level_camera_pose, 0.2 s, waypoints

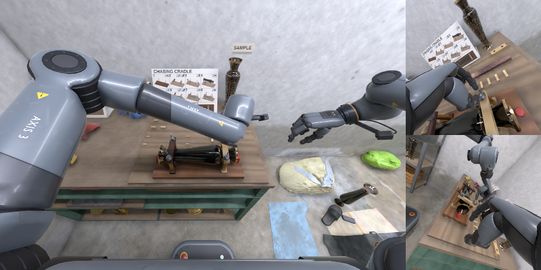R 353 380 333, -24 97 5, -95 -24 17, 20, tips 17 21 124, 26 72 125, 6 44 75, -13 41 66. L 94 414 399, 1 100 -1, 19 -1 -98, 2, tips 17 -33 122, 25 -59 123, 6 -44 71, -13 -40 63. Base. Head 0 47. Camera 602, 0 73 68, 100 0 0
R588595333476597505405476517020t500500500i500500500m500500500r500500500 L524604350501600499519499402002t500500500i500500500m500500500r500500500 B500500500 E500500

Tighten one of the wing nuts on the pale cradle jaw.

R588595333476597505405476518020i500501500m500500499 L524603350501600499485499401013t500507502i501493502m500500505r500500504
